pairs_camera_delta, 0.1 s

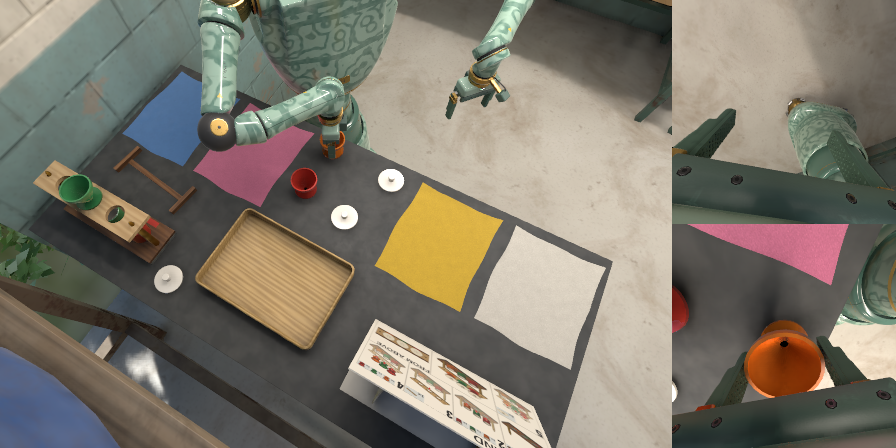R -13 -245 1173, 2 39 92, -2 -92 39, 76. L 393 -348 1168, 2 39 92, -93 34 -12, 110. Base. Camera 1035, -2 -39 -92

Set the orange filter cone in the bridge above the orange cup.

R: position x=+0 y=-1 z=-3 grip=-3 | L: position x=+0 y=+0 z=+0 | base forward=+0 left=+0 turn_left=+0.0
